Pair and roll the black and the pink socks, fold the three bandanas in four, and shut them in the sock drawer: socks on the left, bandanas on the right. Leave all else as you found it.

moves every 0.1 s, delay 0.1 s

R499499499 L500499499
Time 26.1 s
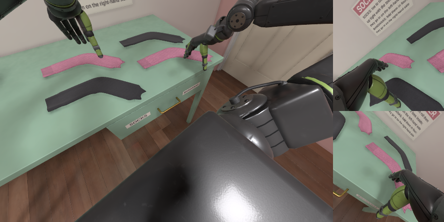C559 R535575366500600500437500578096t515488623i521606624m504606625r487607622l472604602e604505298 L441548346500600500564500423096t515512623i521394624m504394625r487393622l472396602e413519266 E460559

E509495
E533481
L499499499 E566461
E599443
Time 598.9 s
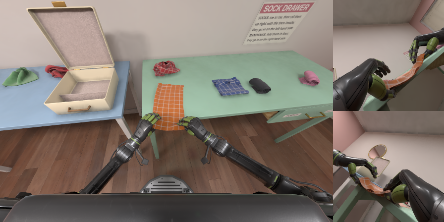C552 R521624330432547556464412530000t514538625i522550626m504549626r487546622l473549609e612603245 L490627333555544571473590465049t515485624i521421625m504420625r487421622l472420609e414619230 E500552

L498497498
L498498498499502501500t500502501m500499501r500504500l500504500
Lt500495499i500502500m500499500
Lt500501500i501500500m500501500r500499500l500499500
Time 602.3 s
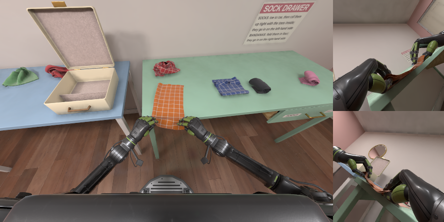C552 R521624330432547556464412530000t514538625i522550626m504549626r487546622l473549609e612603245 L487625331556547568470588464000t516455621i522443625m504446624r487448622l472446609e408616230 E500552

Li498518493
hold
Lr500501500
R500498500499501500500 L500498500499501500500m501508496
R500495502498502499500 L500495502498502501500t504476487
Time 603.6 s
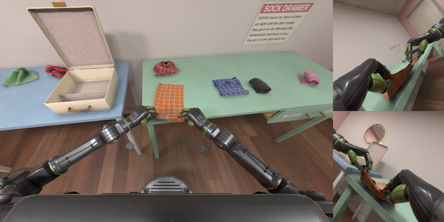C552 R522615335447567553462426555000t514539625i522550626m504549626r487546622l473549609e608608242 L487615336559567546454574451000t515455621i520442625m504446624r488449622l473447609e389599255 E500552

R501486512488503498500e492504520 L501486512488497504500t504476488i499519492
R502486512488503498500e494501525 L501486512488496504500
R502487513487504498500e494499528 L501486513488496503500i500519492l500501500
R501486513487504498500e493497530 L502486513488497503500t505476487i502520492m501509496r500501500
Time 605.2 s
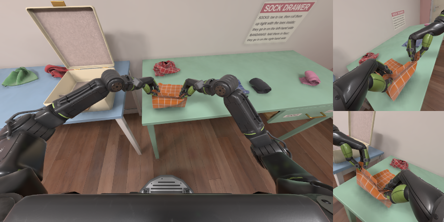C552 R524598357456590506470479593000t514539625i522550626m504549626r487546622l473549609e595600282 L488598358543590500456521412000t518453622i527444626m505447625r488451622l473449609e396574292 E500552

R501499500 L500499500
hold
Lm500510495 B504500500
B515499500
B528498500
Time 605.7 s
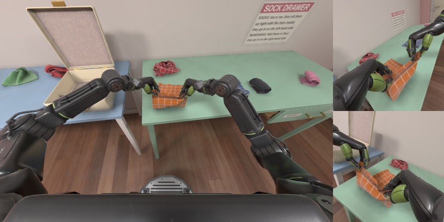C552 R524598357456590506470479593000t514539625i522550626m504549626r487546622l473549609e595600283 L489598358543590500456521412000t518453622i527444626m505447625r488451622l473450609e396574293 E500552

B538497500
B543497500
B541497500
B533498500
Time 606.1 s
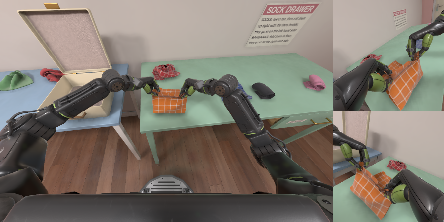C552 R524598358456590506471479593000t514539625i522550626m504549626r487546622l473549609e595600282 L489598359543590500457521412000t518453622i527444626m505447625r488451622l473450609e396574292 E500552

B520499500
hold
hold
hold
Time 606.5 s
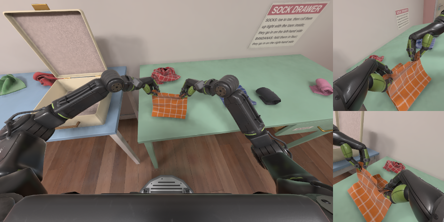C553 R524598356456590506470479593000t514539625i522550626m504549626r487546622l473549609e595600280 L488598357543590500456520412000t518453622i527444626m505447625r488451622l473450609e396573290 E500552

hold
hold
hold
hold
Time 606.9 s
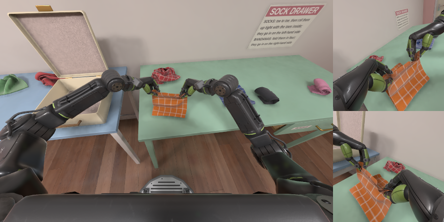C552 R524598357456590506470479593000t514539625i522550626m504549626r487546622l473549609e595600282 L489598358543590500457521412000t518453622i527444626m505447625r488451622l473450609e396574292 E500552

hold
hold
hold
hold
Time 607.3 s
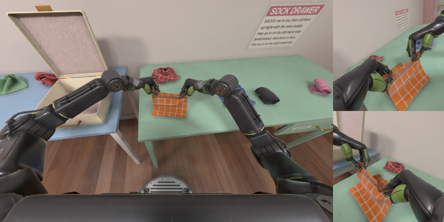C552 R524598357456590506470479593000t514539625i522550626m504549626r487546622l473549609e595600282 L489598358543590500456521412000t518453622i527444626m505447625r488451622l473450609e396574292 E500552

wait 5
R500499499 L500499499
hold
hold
hold
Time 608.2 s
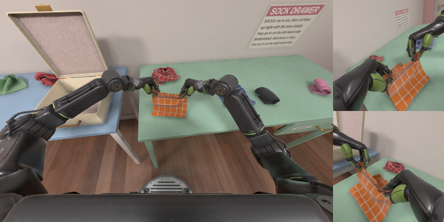C552 R524598357456590506470479593000t514539625i522550626m504549626r487546622l473549609e595600282 L489598358543590500457521412000t518453622i527444626m505447625r488451622l473450609e396574292 E500552

hold
R501500502498500500500 L500500502498500500500
R501502507495501499500 L501502507495499501500
R501505513492502499500 L502504513492498502500
R501507518489503498500 L502506518489497503500
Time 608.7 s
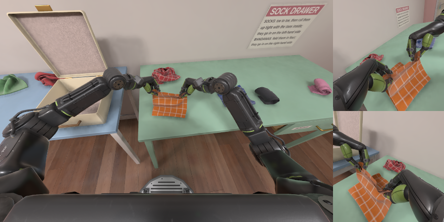C552 R524599360457590502471484594000t514540625i522550626m504549626r487546622l473549609e594599284 L489599361542590496457516411000t518453622i527444626m505447625r488451622l473450609e398574294 E500552

R501507520487503498500 L502507520488497504500r500501500
R501507519487503498500 L502507520488497503500
R501509516488502498500 L502508518489497503500
R501510515490502498500 L502509517490498503500
